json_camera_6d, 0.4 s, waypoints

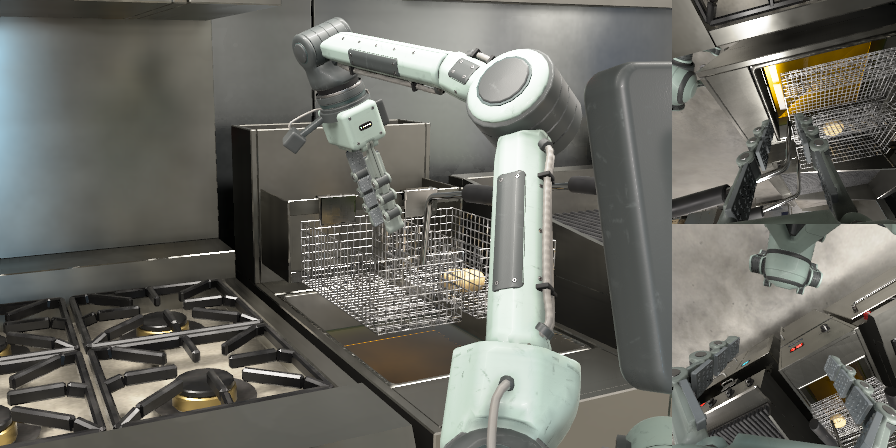R 406 -38 733, 0 98 21, -93 -7 35, 116. L 65 -14 1046, 33 87 36, -41 -20 89, 34. Camera 390, 0 -98 -21
{"right": {"position": [0.406, -0.038, 0.733], "rotation": [-0.358, 0.194, -0.913, -0.934, -0.073, 0.350], "gripper": 0.116}, "left": {"position": [0.065, -0.014, 1.046], "rotation": [-0.847, 0.444, -0.292, -0.413, -0.205, 0.888], "gripper": 0.034}}

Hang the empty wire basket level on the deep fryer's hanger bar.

{"right": {"position": [0.406, -0.038, 0.733], "rotation": [-0.358, 0.194, -0.913, -0.934, -0.073, 0.351], "gripper": 0.116}, "left": {"position": [0.039, -0.078, 1.001], "rotation": [-0.848, 0.443, -0.292, -0.412, -0.204, 0.888], "gripper": 0.034}}
